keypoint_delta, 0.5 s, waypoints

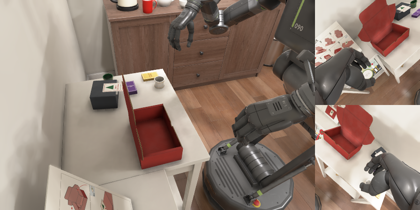R 107 418 810, 9 99 -14, -86 0 -51, 35, tips 15 22 124, 21 72 126, 4 72 125, -12 72 121, -27 74 109. L 238 419 357, 0 99 17, 100 0 2, 34, tips 15 -22 125, 21 -72 126, 4 -72 126, -12 -72 122, -27 -74 109. Base. Camera 1444, 0 68 73, 100 0 0

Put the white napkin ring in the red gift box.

R499609499504501504496501499t500500500i500500500m500500500r500500500l500500500 L500608499505500502496500502t500500500i500500500r500500500l500500500 B500500500
